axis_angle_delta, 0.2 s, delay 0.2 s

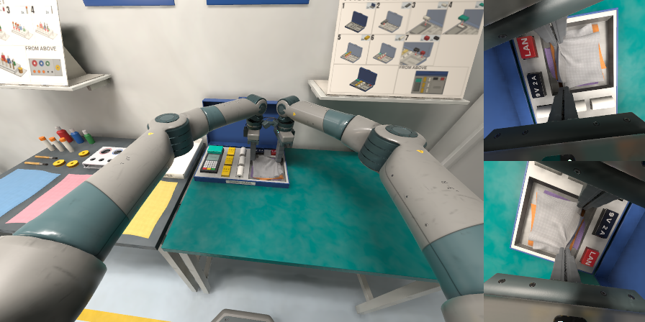R 764 -102 49, 0 0 -100, 98 20 0, 2. L 765 22 49, 0 0 -100, -100 0 0, 2. Base. Head 6 40. Camera 142 8 553, 76 8 -65, 11 -99 0

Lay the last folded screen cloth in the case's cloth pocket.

right position: 0.1 0.0 0.0; rotation: -1.00 0.06 -0.01 0.5; gripper: 2.4
left position: 0.2 -0.1 0.0; gripper: 2.4
base: 0.0 0.0 0.0
head: -0.1 -0.1
